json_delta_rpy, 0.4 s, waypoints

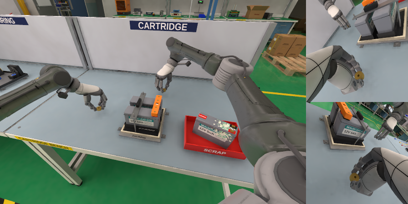R 712 -361 47, -1 0 -100, -18 98 0, 15, tips 16 35 133, 26 68 136, 6 65 134, -11 61 132. L 693 25 47, 0 0 -100, -17 99 0, 16, tips 16 -34 133, 25 -68 135, 7 -66 135, -11 -62 132. Base. Head -24 39. Camera 136 -36 483, 71 -31 -63, -40 -92 0

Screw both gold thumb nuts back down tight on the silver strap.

{"right": {"position": {"x": -24.6, "y": 48.6, "z": 48.6}, "rotation": {"roll": 0.1, "pitch": -0.4, "yaw": -1.4}, "grip": 0.01, "thumb": {"thumb_x": 1.0, "thumb_y": 22.0, "thumb_z": -8.0}, "index": {"index_x": -3.0, "index_y": -16.9, "index_z": -6.3}, "middle": {"middle_x": -0.1, "middle_y": -5.5, "middle_z": -2.1}, "ring": {"ring_x": 0.0, "ring_y": -0.1, "ring_z": 0.0}}, "left": {"position": {"x": -38.6, "y": -26.0, "z": 36.4}, "rotation": {"roll": 0.0, "pitch": -0.2, "yaw": 7.2}, "grip": 0.01, "thumb": {"thumb_x": -3.0, "thumb_y": -21.0, "thumb_z": -7.0}, "index": {"index_x": -1.9, "index_y": 14.3, "index_z": -5.2}, "middle": {"middle_x": -0.1, "middle_y": 6.6, "middle_z": -2.5}, "ring": {"ring_x": 0.0, "ring_y": -0.8, "ring_z": 0.0}}, "head": {"pan": 0.1, "tilt": 0.0}}
